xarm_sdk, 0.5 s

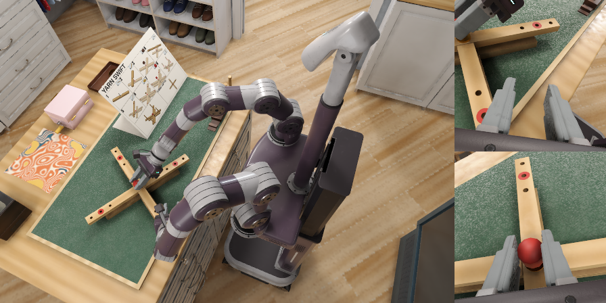R 530 197 103, 40 70 -59, 87 -50 -1, 28. L 336 244 149, 41 -70 -58, -87 -50 0, 36. Base. Camera -36 528 1214, 22 -46 -86, -92 -39 -3
right.set_servo_cartesian([530.5, 197.4, 103.4, -179.3, -54.2, 59.4])
right.set_gripper_position(255)
left.set_servo_cartesian([336.0, 243.7, 148.6, -179.6, -54.3, -60.6])
left.set_gripper_position(323)
base.move(0.0, 0.0, 0.0)

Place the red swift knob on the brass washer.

right.set_servo_cartesian([529.7, 196.9, 98.5, -179.4, -54.1, 59.4])
right.set_gripper_position(0)
left.set_servo_cartesian([335.7, 243.8, 148.6, -179.5, -54.3, -60.6])
